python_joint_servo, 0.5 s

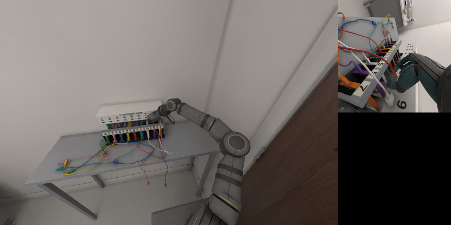R joints 49 65 94 85 -48 49 -65, 588 126 1034, 51 3 -86, 3 100 5, 5, tips 15 27 91, 15 51 92, 5 38 52. Torso joints 516. Base. Camera 26 140 1503, 79 -17 -59, -21 -98 0
arm.servo_j([0.851, 1.128, 1.641, 1.486, -0.833, 0.862, -1.139])
arm.gripper.move(0.005)
arm.move_thumb(0.015, 0.027, 0.091)
arm.move_index(0.015, 0.051, 0.092)
arm.move_middle(0.005, 0.038, 0.052)
torso.move(0.516)
base.move(0.000, 0.000, 0.000)

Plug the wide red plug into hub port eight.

arm.servo_j([0.744, 1.145, 1.624, 1.316, -0.794, 1.021, -1.208])
arm.gripper.move(0.000)
arm.move_thumb(0.014, 0.033, 0.088)
arm.move_index(0.016, 0.045, 0.089)
arm.move_middle(0.006, 0.038, 0.053)
